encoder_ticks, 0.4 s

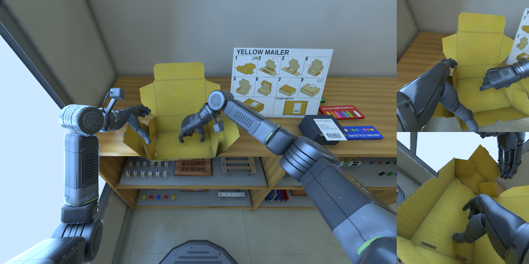R joints 63 11 -63 61 85 -69 -56, 524 29 17, 1 1 -100, -5 100 1, 46, tips 14 3 124, 15 85 126, 6 44 72, -10 41 64, -21 40 58. L joints 24 14 1 116 36 -93 44, 492 166 135, 6 -64 -76, -97 -22 12, 96, tips 15 36 106, 21 -129 107, 4 -131 108, -13 -131 105, -30 -123 86. Torso joints 303. Base. Head 0 47. Camera 86 0 571, 66 0 -75, 0 -100 0
2759,2174,1332,2739,3019,1265,1408,46,14,3,124,15,85,126,6,44,72,-10,41,64,-21,40,58,2324,2204,2059,3367,2452,993,2554,96,15,36,106,21,-129,107,4,-131,108,-13,-131,105,-30,-123,86,303,0,0,2048,2048,2582

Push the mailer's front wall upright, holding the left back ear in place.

2754,2171,1327,2732,3016,1268,1405,47,15,5,124,15,89,126,6,44,72,-10,41,64,-21,40,57,2268,2195,2055,3318,2432,1083,2516,96,15,36,106,21,-129,107,4,-130,109,-13,-131,105,-31,-125,83,302,0,0,2048,2048,2582
